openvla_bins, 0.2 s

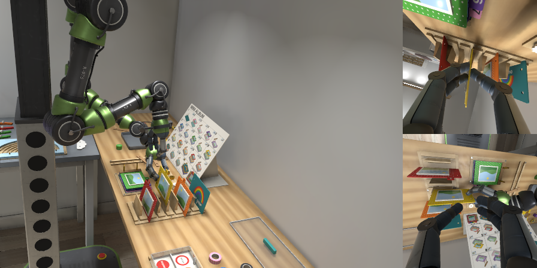R -176 63 1323, -21 78 59, -49 -60 63, 25, tips 0 -22 146, 12 20 147, -12 20 147. L -182 180 1432, 16 86 -49, 85 13 50, 0, tips 0 7 145, 12 -7 147, -12 -8 146. Base. Camera 1629, 12 -91 -39

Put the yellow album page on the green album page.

128 128 128 128 128 128 51 128 128 128 128 128 128 128 128 128 118 99 152 128 128 128 0 128 128 128 128 128 128 128 128 128 128 128 128
